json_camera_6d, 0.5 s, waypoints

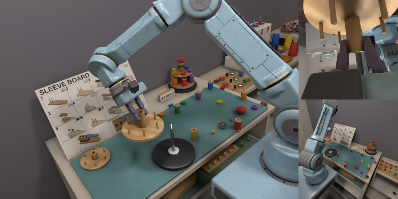R -35 52 734, 54 84 7, 63 -45 63, 24. Camera 645, -12 -85 -51
{"arm": {"position": [-0.035, 0.052, 0.734], "rotation": [-0.558, 0.298, 0.774, 0.631, -0.454, 0.629], "gripper": 0.024}}

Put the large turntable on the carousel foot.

{"arm": {"position": [0.029, 0.035, 0.755], "rotation": [-0.556, 0.293, 0.778, 0.631, -0.460, 0.624], "gripper": 0.000}}
